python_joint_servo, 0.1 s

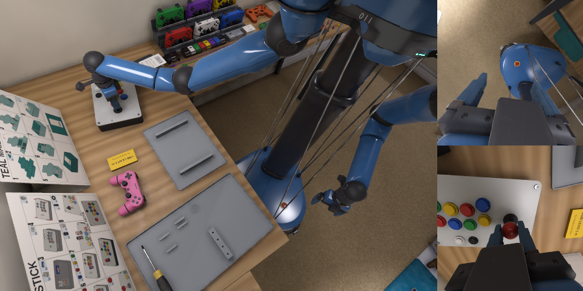R joints 72 43 55 0 -98 138, 262 -779 882, 0 0 -100, 50 87 0, 33. L joints 0 -40 120 0 -79 0, 180 216 722, 0 0 -100, 0 -100 0, 94. Torso joints 676. Base. Camera 664 -151 1734, -45 -15 -88, -46 89 8
right.servo_j([1.256, 0.745, 0.966, -0.004, -1.714, 2.407])
right.gripper.move(0.033)
left.servo_j([0.006, -0.702, 2.089, 0.000, -1.387, -0.005])
left.gripper.move(0.094)
torso.move(0.676)
base.move(0.000, 0.000, 0.000)

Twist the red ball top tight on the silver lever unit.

right.servo_j([1.257, 0.744, 0.968, -0.002, -1.718, 2.852])
right.gripper.move(0.043)
left.servo_j([0.008, -0.702, 2.089, 0.000, -1.387, -0.008])
